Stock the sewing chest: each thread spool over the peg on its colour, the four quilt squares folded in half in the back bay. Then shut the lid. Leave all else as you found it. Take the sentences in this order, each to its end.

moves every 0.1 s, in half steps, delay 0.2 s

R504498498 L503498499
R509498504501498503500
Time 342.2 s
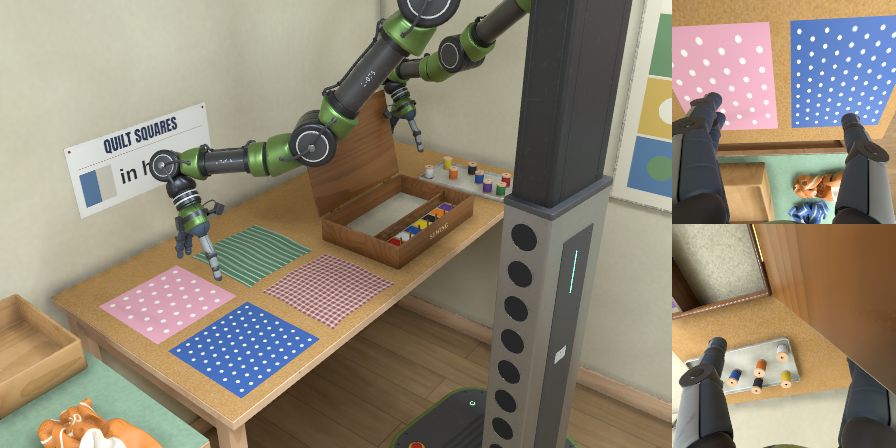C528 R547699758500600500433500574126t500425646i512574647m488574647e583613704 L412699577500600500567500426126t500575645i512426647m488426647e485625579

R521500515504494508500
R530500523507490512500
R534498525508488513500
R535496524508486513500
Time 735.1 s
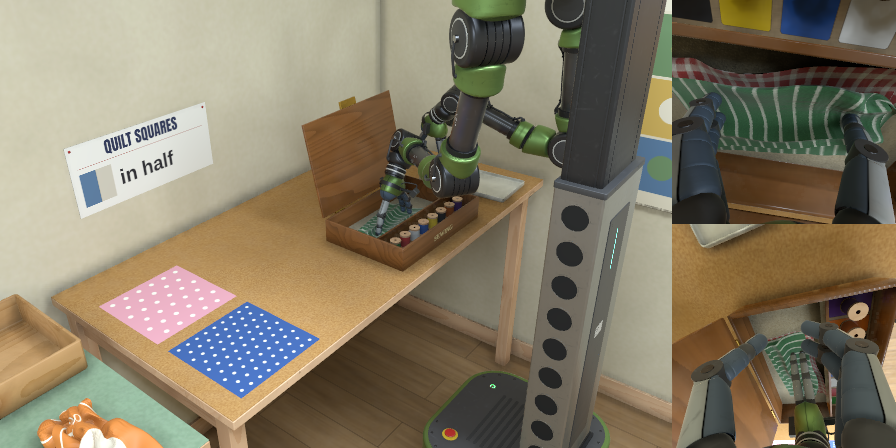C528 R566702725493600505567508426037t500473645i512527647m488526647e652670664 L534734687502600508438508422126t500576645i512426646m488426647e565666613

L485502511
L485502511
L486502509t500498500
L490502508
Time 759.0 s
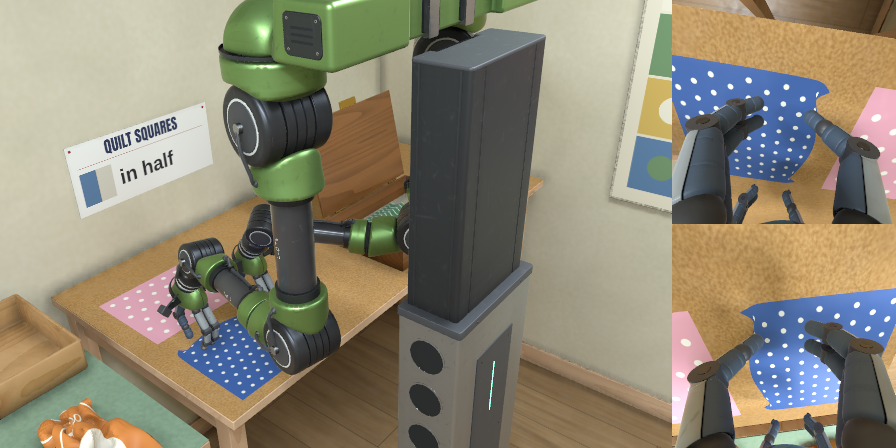C528 R445728575507600495576491436045t500468646i512531646m488530646e540670556 L416727541506600495421508561044t500531646i512470647m488470647e481670466

R551502452491500492500 L557502460494500492500
R553504451493500493500 L560506457494500492500
R554508449494500492500 L560510457494500492500
R550512451494500492500 L557514460494500492500
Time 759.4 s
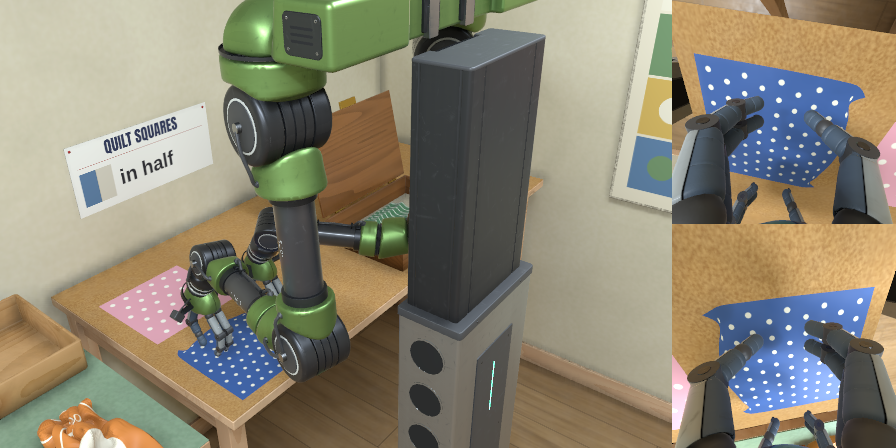C528 R452728568511599491576486436045t500468646i512531646m488530646e544670556 L424728536510599491421513560044t500531646i512470647m488470647e484669462

R547518456494500492500 L552518463494500492500
R536526466 L541526470
R528532474496500496500 L529532477496500496500
R518536484 L519536485
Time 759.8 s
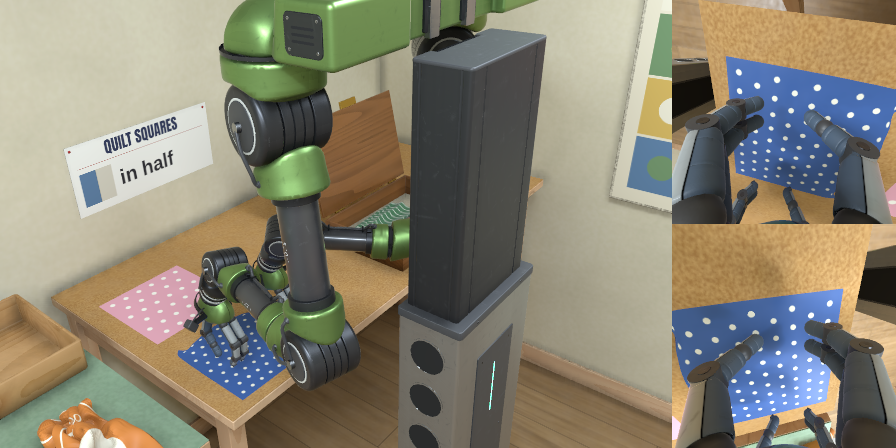C528 R459731560515598488575481437045t500468646i512531646m488530646e550670555 L433730529514598488422518559044t500531646i512470647m488470647e487668455

R511536491 L511536491
R507526495 L507526495
hold
hold
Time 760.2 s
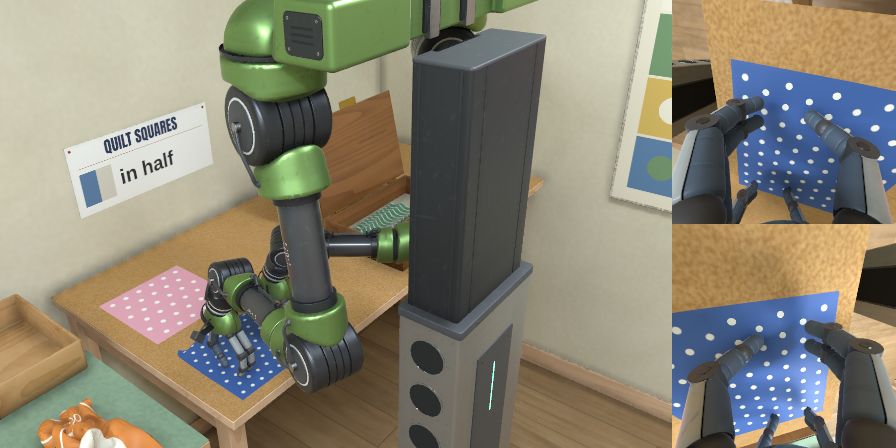C528 R462736558516598487575480437044t500469645i512531646m488530646e552670556 L435735527515598486422520559044t500531645i512470647m488470647e489668453

hold
R511514494 L508508494t500502501
R515514489 L512508489
R523514483 L520508483
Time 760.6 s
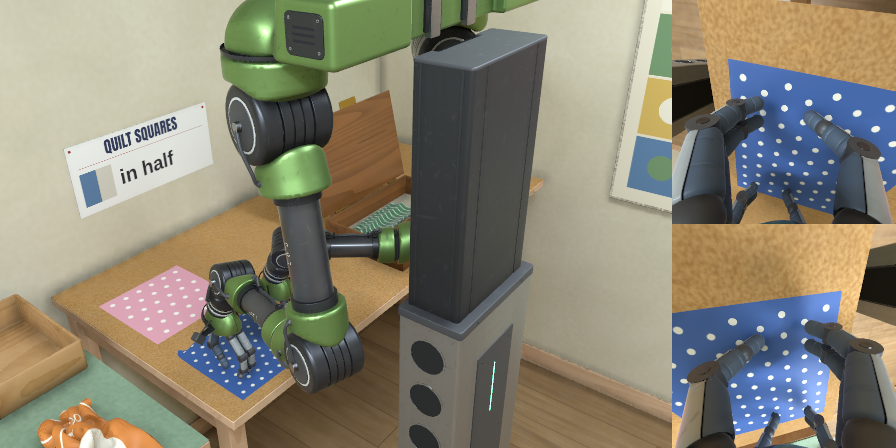C528 R462736558514598487575481437044t500470645i512531646m488530646e553670556 L435736527514598487422519559043t500530645i512470647m488470647e489667453

R530514476t500499502 L527508476
R535514473 L534510471
R539516468t500504501 L537510468t500496501
R542518468t500509500 L539512465t500492500
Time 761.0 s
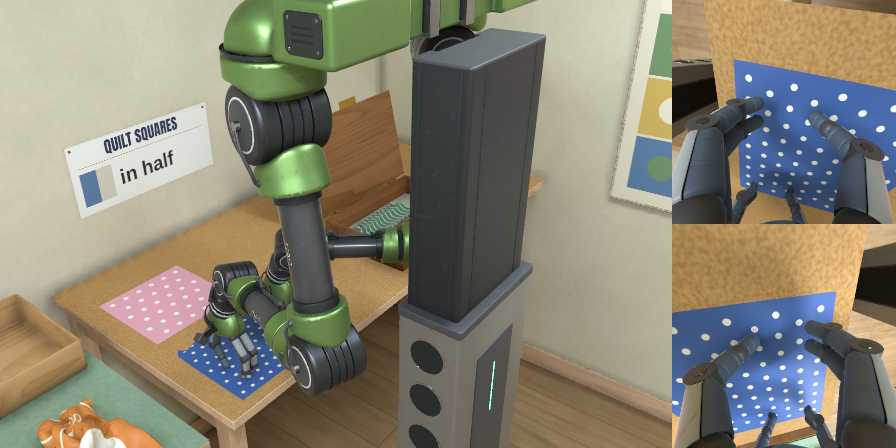C528 R464735557513598488575482436051t500462646i512531646m488530646e555670556 L437735526513598488421518559051t500538646i512470647m488470647e490667451

R545518465t500515500 L539512465t500488500
R545520465t500520499 L539514463t500485499
R545518468t500523499 L538512464t500484499
R541518472t500525498 L534512469t500485499
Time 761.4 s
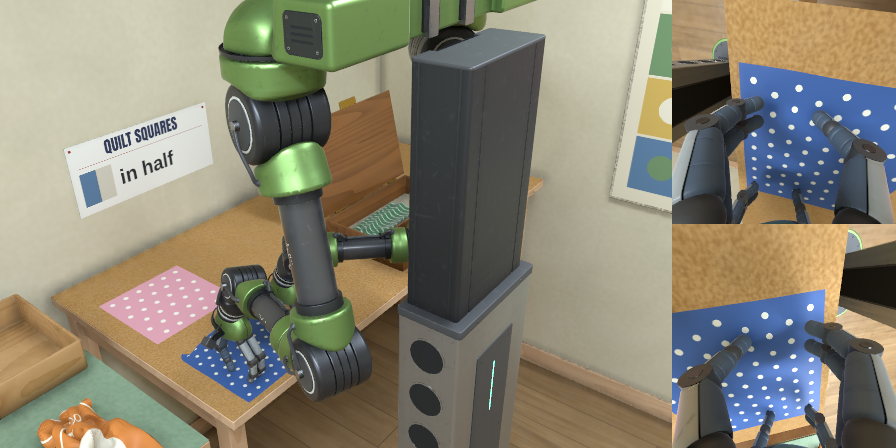C528 R467735553512599489575484436059t500454646i512531646m488530646e559669557 L442735522513599489421517560052t500540646i512470647m488470647e492665445

R534518477t500525497 L527510473t500487499
R528518484t500522497 L520510481
Lt500493499
R514510494 Lt500495499
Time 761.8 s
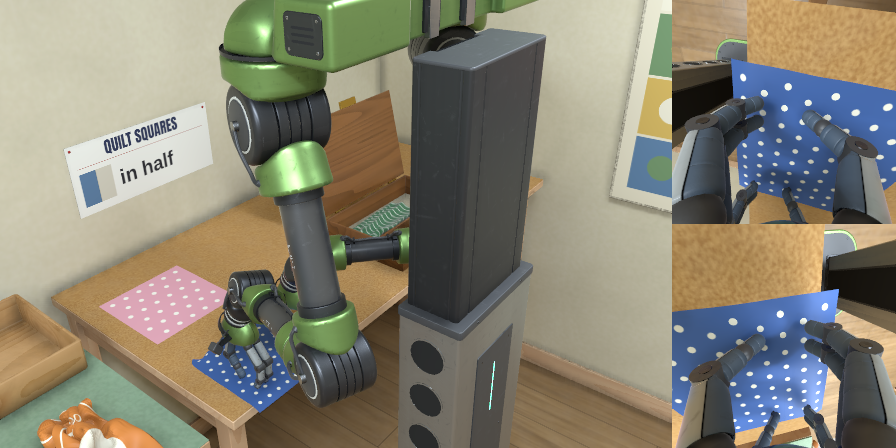C528 R472736549513598488575483437041t500473645i512530646m488530646e562669558 L446736519513598488422517560041t500528646i512470647m488470647e493664441

Rt500504500 Lt500498499
Rt500500501 Lt500499500
Rt500497501 Lt500501500
Rt500495501
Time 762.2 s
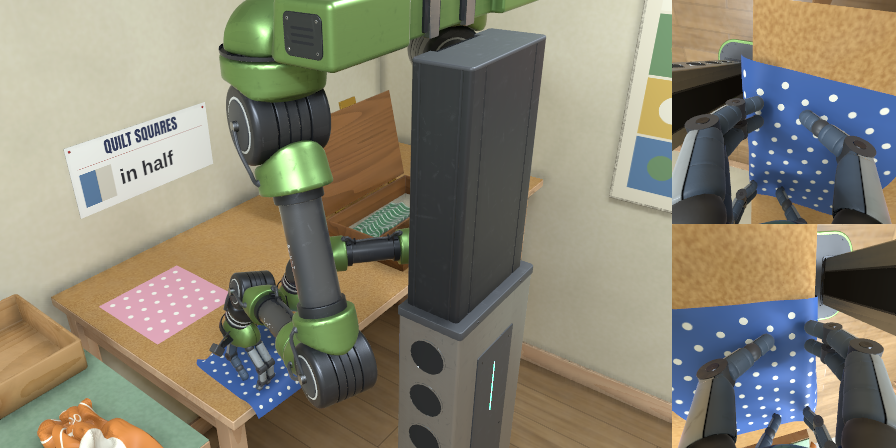C528 R473737548515598487575480437033t500480644i512530646m488530646e563669558 L446736518514598488422519559039t500526645i512470647m488470647e494663440

Rt500493502 L505506494t500502501
Rt500491502 Lt500502501
Rt500490502 Lt500503501
Rt500489502 Lt500503501
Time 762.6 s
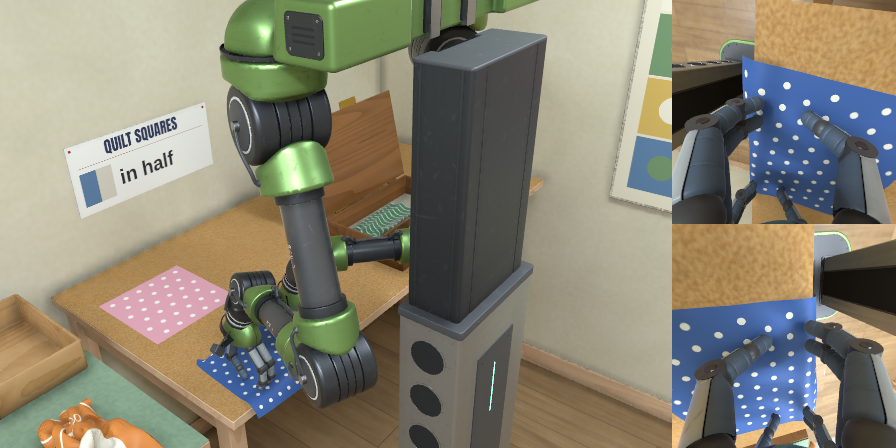C528 R473736548515598487575480437035t500478644i512530646m488530646e563669558 L447736518514598487422519559041t500528645i512470647m488470647e494663440

R500510503t500487503 L501508499t500503501
R497510506t500486503 L499508499t500504501
R492510509t500485503 L496508502
R489510512t500483503 L494508503t500505502
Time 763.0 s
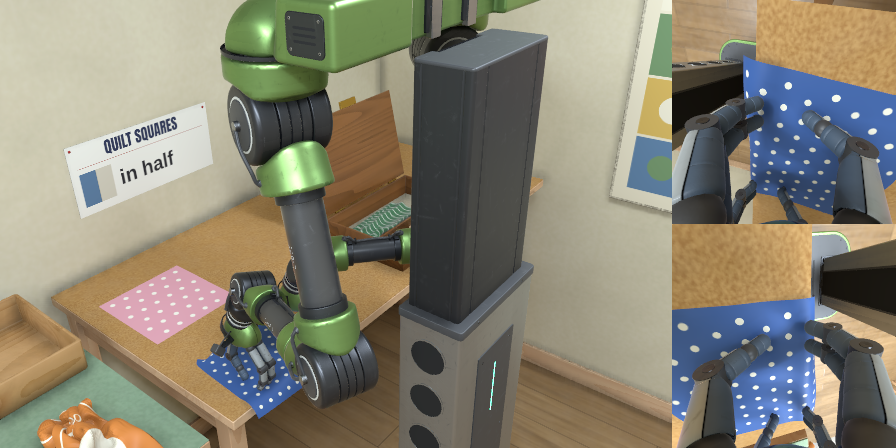C528 R474736548515598487575480437037t500477644i512530646m488530646e563669558 L447736518514598487422519559042t500529645i512470647m488470647e494663440

R487508515t500480503 L493508505
R485508516t500478503 L492508506t500507502
R487508515t500476503 L492508506
R486510512t500475503 Lt500510502
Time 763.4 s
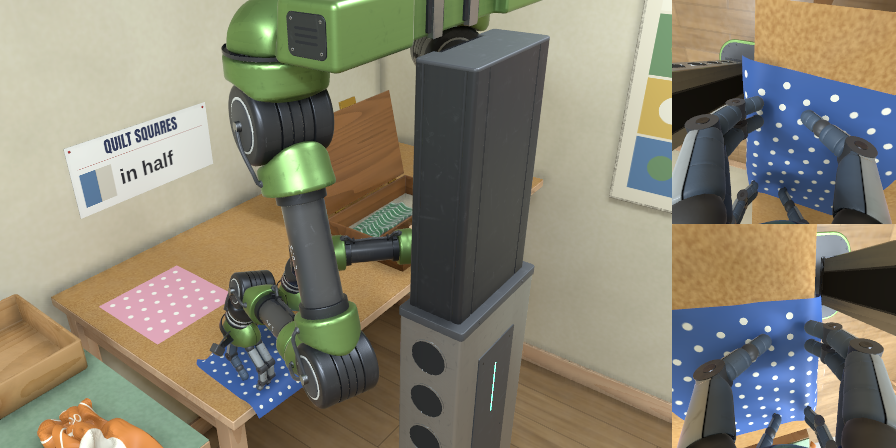C528 R473736549515598486575479437036t500477644i512530646m488530646e562669557 L447736518514598487422519559040t500527645i512470647m488470647e493664441

Rt500474503 L493506505t500511502
R492510509t500473503 Lt500513502
Rt500472503 Lt500514502
Rt500471502 Lt500515502
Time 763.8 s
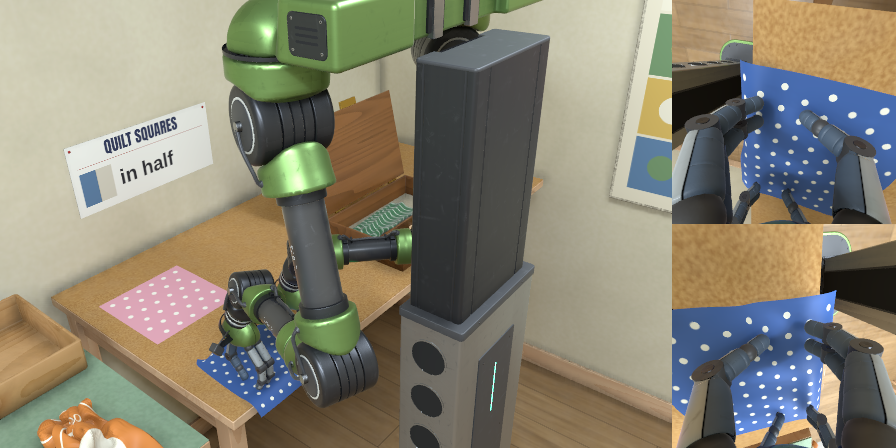C528 R472736550516598486575479437038t500475644i512530646m488530646e561669557 L446736518515598487422520559039t500526645i512470647m488470647e493664442

Rt500470502 Lt500516502
Rt500469502 Lt500517502
Lt500518502
R495512506t500469501 L493506505t500518502
R497504503t500468501 L497498503t500518502
R503494500 L501488501500500500500t500518502
R503478500503500503500t500470500 L503472500503502503500t500517501
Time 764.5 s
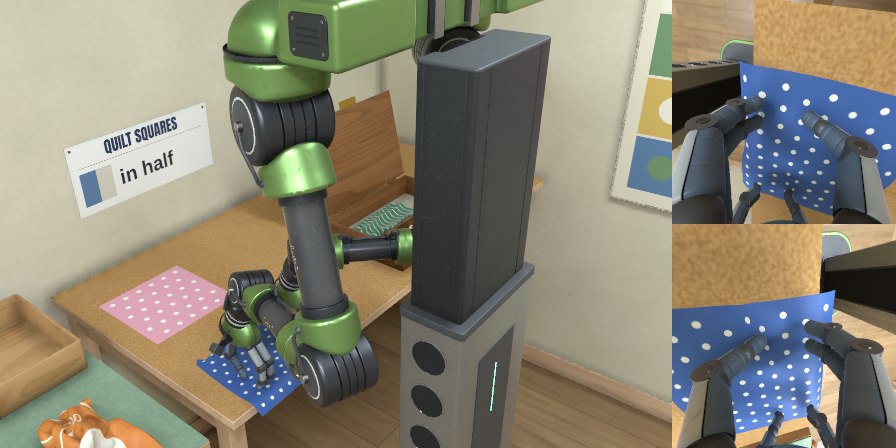C528 R472736550515598487575480437041t500472645i512530646m488530646e561669557 L446736518515598487422520559041t500528645i512470647m488470647e493664442

R503466500506500505500 L503458500506502505500
R503458500507500507500t500493499 L501454499507502507500t500494499
R504460498507500507500t500519500 L504460498507502507500t500487499
R503472497t500525500 L506474497t500487499
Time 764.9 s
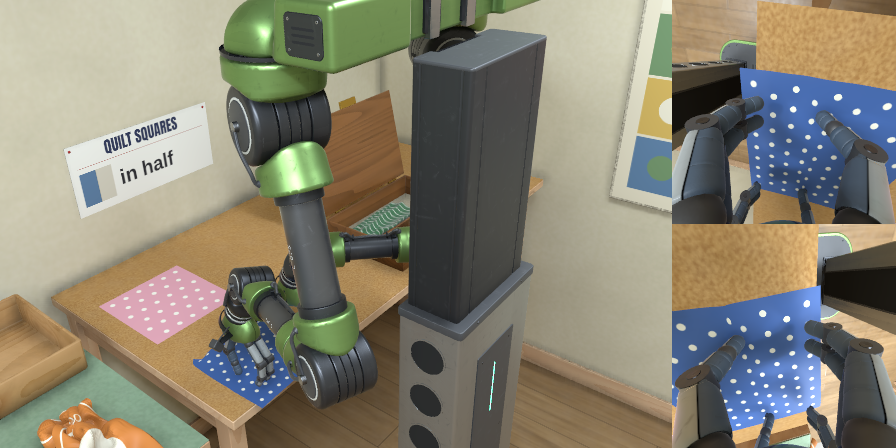C528 R472733550514598488575481437070t500443646i512530646m488530646e563669558 L446732518514598488422518560059t500546647i512470647m488470647e494663439

Rt500521499
L500494500
hold
Lt500499500
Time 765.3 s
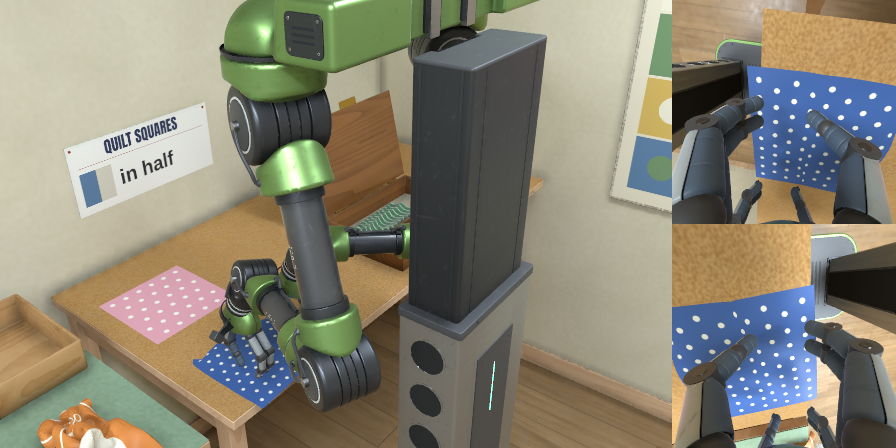C528 R472728550511599491576486436049t500464646i512530646m488530646e564669558 L447727518511599491422514561046t500533646i512470647m488470647e495662437

hold
hold
L501502499
R501502499
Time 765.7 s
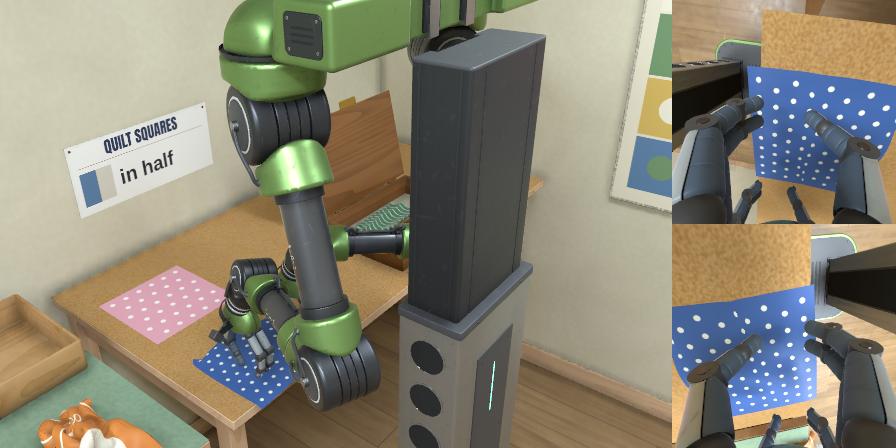C528 R472728550511599491576486436045t500468645i512530646m488530646e564669558 L446727518511599491422514561045t500532646i512470647m488470647e495662437

hold
L500502500
hold
hold
hold
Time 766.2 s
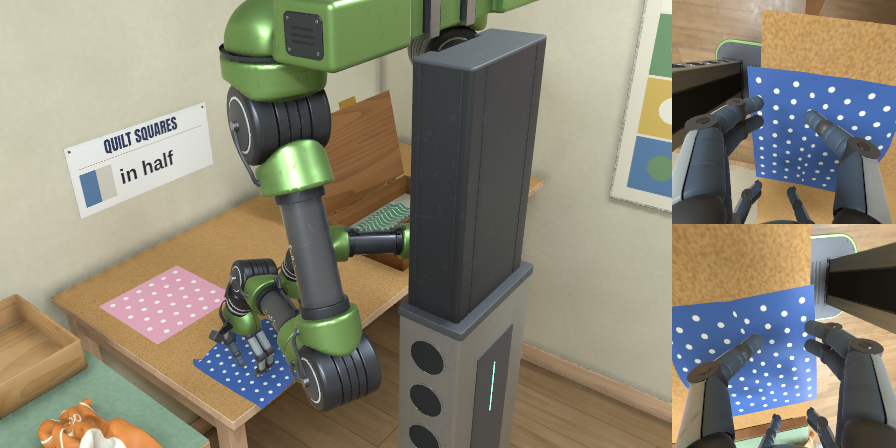C528 R472728549511599491576486436045t500468645i512530646m488530646e564669558 L446727518511599491422514561045t500532646i512470647m488470647e495662437

B499500500
B492503500
B480508499
B467514499
B456518499
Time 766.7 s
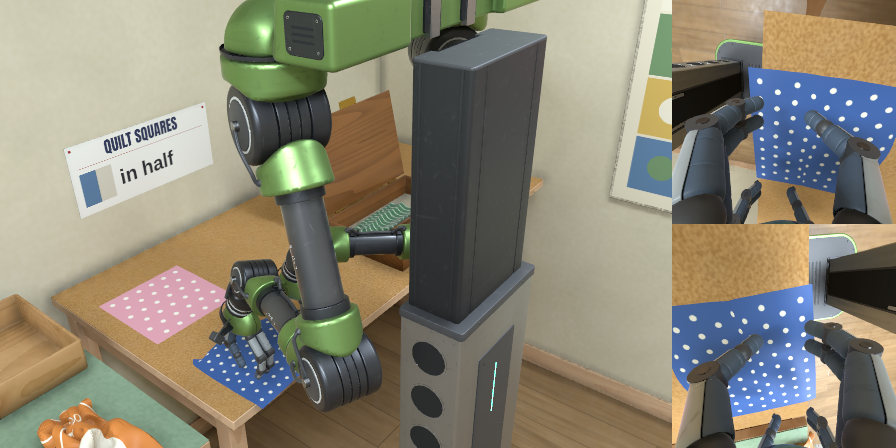C528 R473728548512599491576485436045t500468645i512530646m488530646e565669557 L447728517511599491422514561045t500532646i512470647m488470647e496662436

B448521499
L504498493501500501500 B444523499
L500500500 B444523499
B448521499
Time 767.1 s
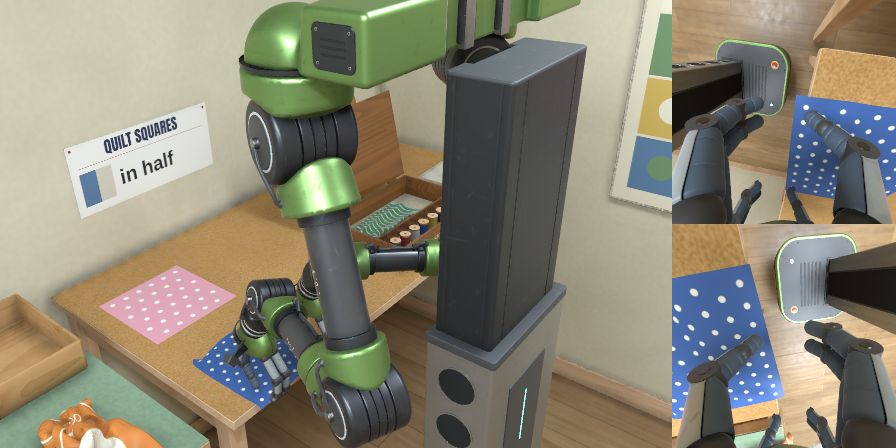C528 R484728528511599491575486436045t500468645i512530646m488530646e574669541 L458727497511599491422514561045t500532646i512470647m488470647e504661418

B456518499
B467514499
B479508499
B491503500
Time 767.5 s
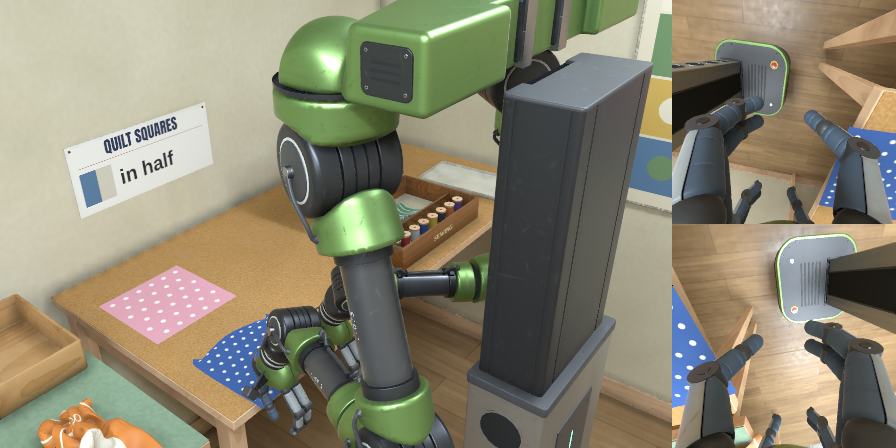C528 R495728508511599492575486436045t500468645i512530646m488530646e585669518 L469727476510599492422513562045t500532646i512470647m488470647e515662397

hold
hold
hold
hold
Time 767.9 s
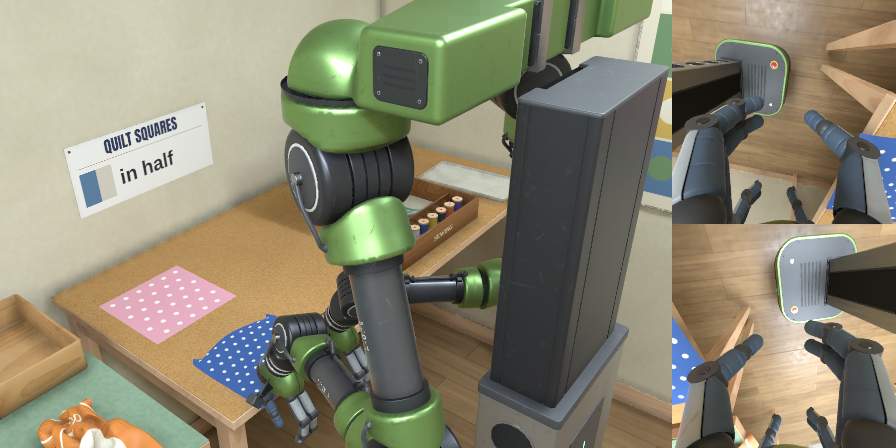C528 R496728505511599491575486436045t500468645i512530646m488530646e588669513 L470727474510599491422513562045t500532646i512470647m488470647e518662392

hold
R512500505506500505500t500497500i500504500m500504500 L509500502503500505500t500504500i500496500m500496500 B500500500
R522502517509500511500 L515504510509500511500
R533506532515500519500t500497500 L521508524515500519500
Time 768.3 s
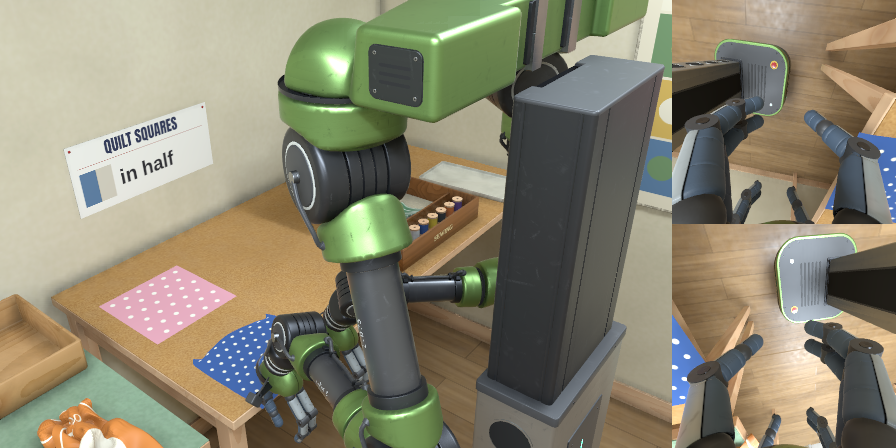C528 R496728505511599491575486436045t500468645i512531646m488530646e588669513 L470727474510599491422513562045t500532646i512470647m488470647e518662392

R539508543520500526500 L526512531521502524500m500498500
R541512550524500530500 L526512537524502530500
R538514550526500531500 L525516535526504531500
R531516549527498532500 L518518537527504532500
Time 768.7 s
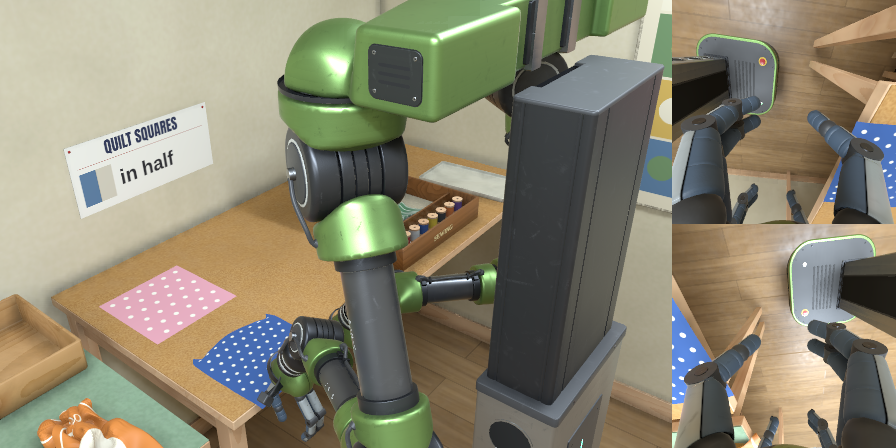C528 R501729511501600500576499435052t500465645i512534646m488534646e596667515 L473729478500600499422500562052t500535645i512466647m488466647e514660387

R524518548527498532500 L511518539529504531500
R515520546527498532500 L504520538529502531500
R507520544527498532500 L499522537529502531500
R498522538527500532500 L494522534529502531500
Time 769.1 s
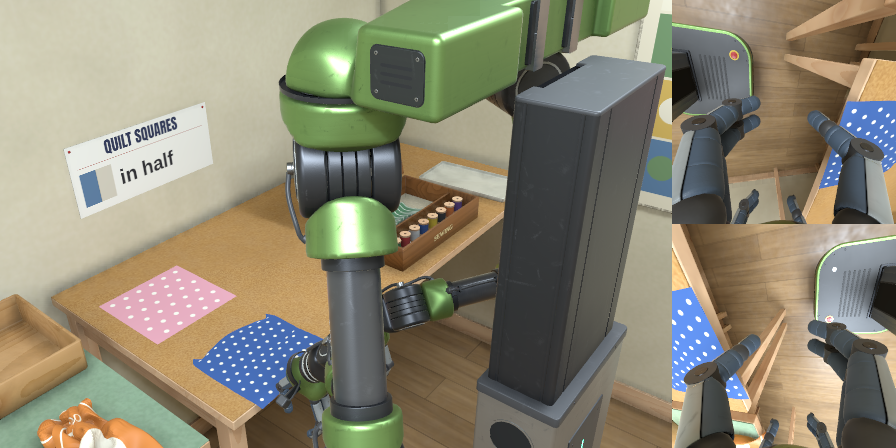C528 R505732520481597516574525437052t500465645i512534646m488534646e610662520 L475732485480597515425475562052t500535645i512466647m488466647e501659382

R492522533527500532500 L488524532527502532500
R482524532527500532500 L481524531527502532500
R474526533527498532500 L474526533527502532500
R462528536527498532500 L464528535527500532500
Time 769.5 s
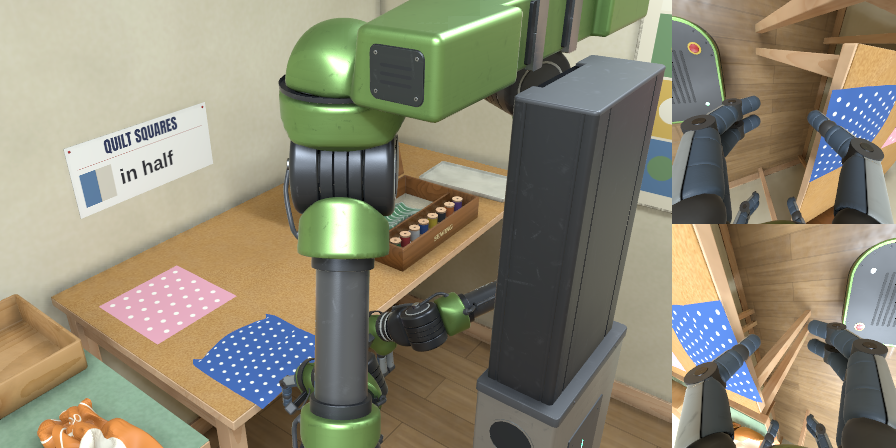C528 R504735526467590529568544442052t500465645i512534646m488534646e611660523 L473735490466590528431456558052t500535645i512466647m488466647e495660384

R457530537526498531500 L458530538527500530500
R458528532523500528500 L461528535524502527500
R463522523518500522500 L466522529518502522500
R475514513512500513500 L478514518512502513500
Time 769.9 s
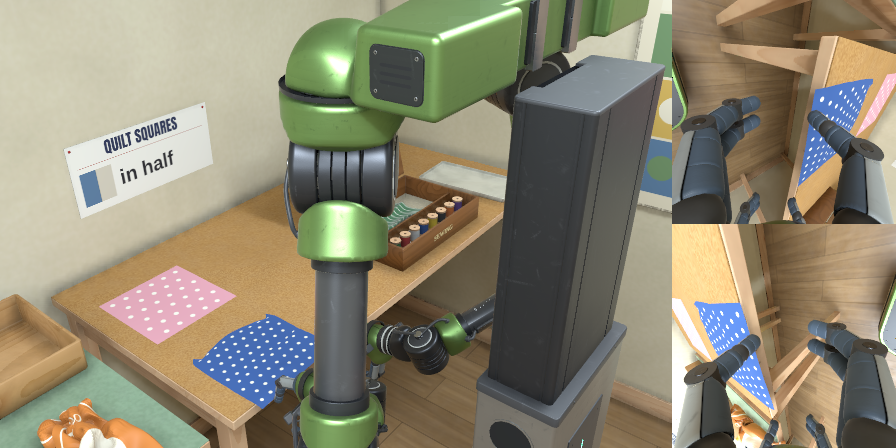C528 R498740532452578541559563450052t500465645i512534646m488534646e607662521 L467740496451577541441437550052t500535645i512466647m488466647e495663390

R488506508
hold
hold
hold
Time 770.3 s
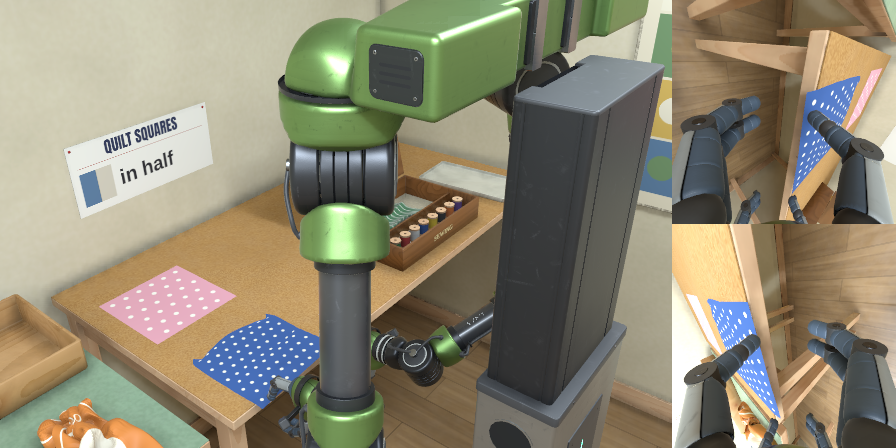C528 R494742534446571546554571454052t500465645i512534646m488534646e602665519 L463742499446571546446429546052t500535645i512466647m488466647e497665395

hold
hold
hold
L499498499
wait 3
R492498509 L493498507
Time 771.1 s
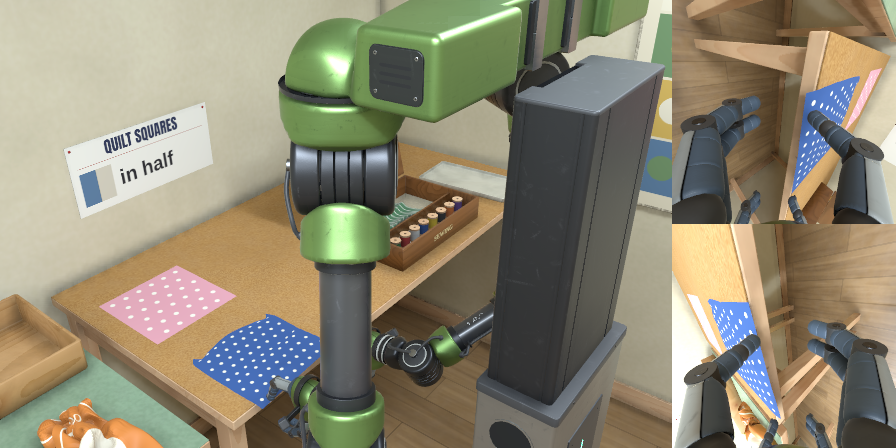C528 R494742534446571546554571455052t500465645i512534646m488534646e602665518 L463742499446571546446429546052t500535645i512466647m488466647e497665395

R481496518 L485496516
R469496532 L476494527
R461494538 L469494532
R461494541 L469496532
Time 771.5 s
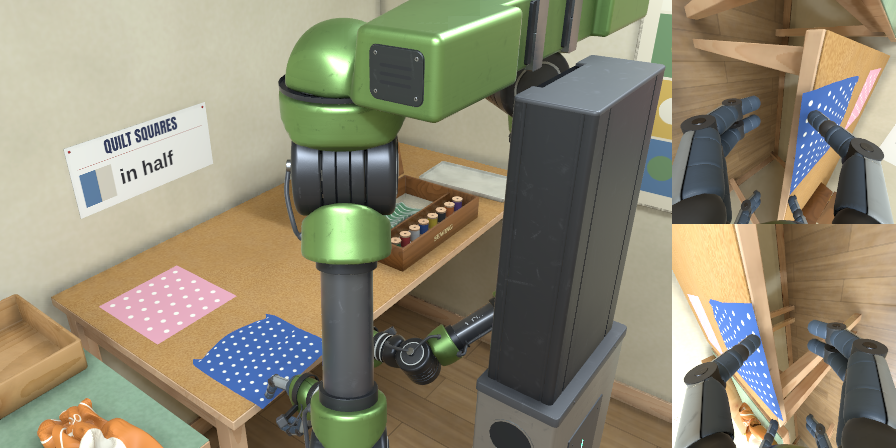C528 R492741537446571546554571455052t500465645i512534646m488534646e601665516 L461741501446571546446429546052t500535645i512466647m488466647e499665396

R464496538 L471496530
R469502532 L476504524
R475508526 L481510518
R483518517 L488518513
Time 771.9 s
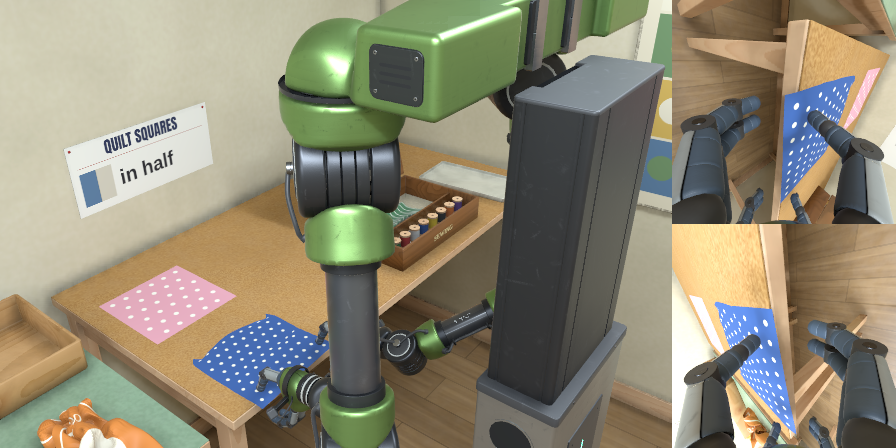C528 R486741543446571546554571454052t500465645i512534646m488534646e597667511 L456741506446571546446429546052t500535645i512466647m488466647e502666400

R488524511 L493522507
R493518505 L497518503
hold
R500504500
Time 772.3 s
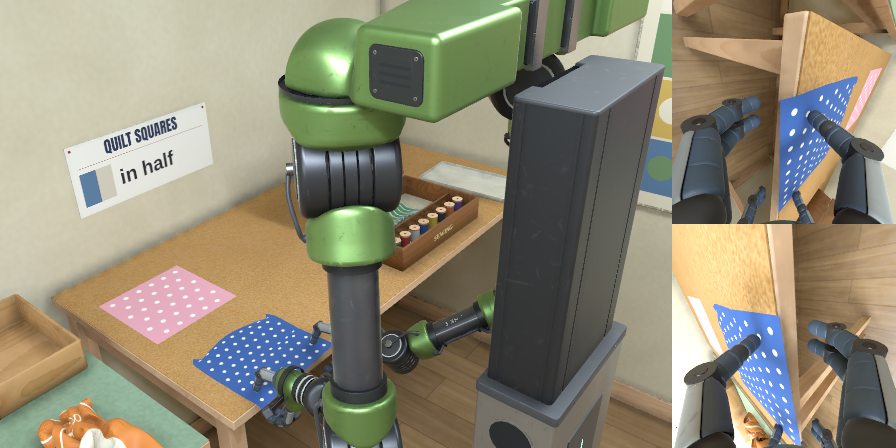C528 R483744545446571546554571455052t500465645i512534646m488534646e594667510 L455744507446571546446429546052t500535645i512466647m488466647e502667403

hold
hold
hold
R503502497 L501502499t500498500
R507502495 L503502497
